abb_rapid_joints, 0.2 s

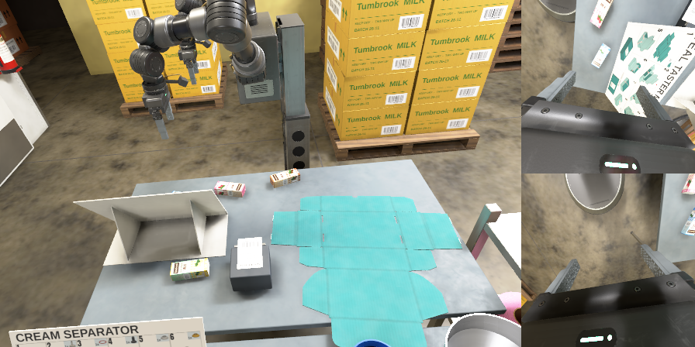R joints 132 -6 -89 115 -66 35 -141, 315 53 1134, 0 0 -100, 0 100 0, 110. L joints -3 131 9 118 -72 37 129, 363 495 1155, -1 0 -100, 0 100 0, 110. Torso joints 731. Base. Camera 75 1444 1685, 1 -77 -63, -99 7 -9
T_ROB_R: MoveAbsJ [131.9,-6.0,-89.4,114.8,-65.8,35.3,-141.2], vmax, fine, tool0;
T_ROB_R: g_MoveTo 110.0;
T_ROB_L: MoveAbsJ [-3.4,130.8,9.3,117.9,-71.9,37.3,128.7], vmax, fine, tool0;
T_ROB_L: g_MoveTo 110.0;
Set_torso [731.4];
Set_base [0.0,0.0,0.0];

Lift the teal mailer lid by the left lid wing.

T_ROB_R: MoveAbsJ [132.0,-6.0,-89.3,114.8,-65.8,35.3,-141.1], vmax, fine, tool0;
T_ROB_L: MoveAbsJ [-3.0,130.6,9.2,118.2,-72.0,37.3,128.8], vmax, fine, tool0;
Set_base [-35.9,-1.4,4.9];
